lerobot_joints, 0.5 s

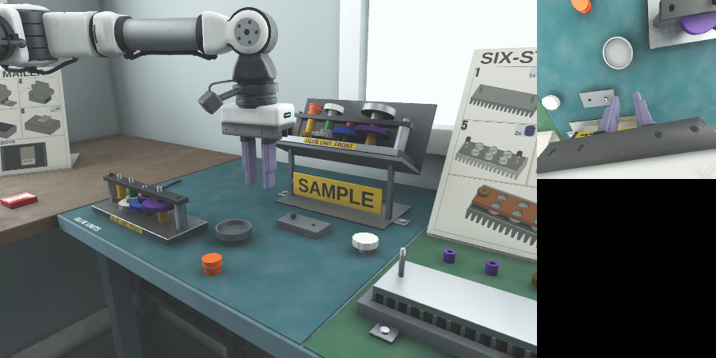R joints -41 94 91 113 87 88 114, 677 -122 78, -1 0 -100, 10 100 -1, 24. Torso joints 634. Base. Camera 165 -443 269, 82 49 -30, 50 -87 -4
{"j1.pos": -41.1, "j2.pos": 93.6, "j3.pos": 91.0, "j4.pos": 113.1, "j5.pos": 86.6, "j6.pos": 87.5, "j7.pos": 113.8, "grip.pos": 22, "t1.pos": 633.8, "forward.pos": 0.0, "left.pos": 0.0, "turn_left.pos": 0.0}

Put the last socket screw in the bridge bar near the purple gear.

{"j1.pos": -32.5, "j2.pos": 92.6, "j3.pos": 92.7, "j4.pos": 107.7, "j5.pos": 87.8, "j6.pos": 86.5, "j7.pos": 112.6, "grip.pos": 22, "t1.pos": 633.8, "forward.pos": 0.0, "left.pos": -0.1, "turn_left.pos": 0.0}
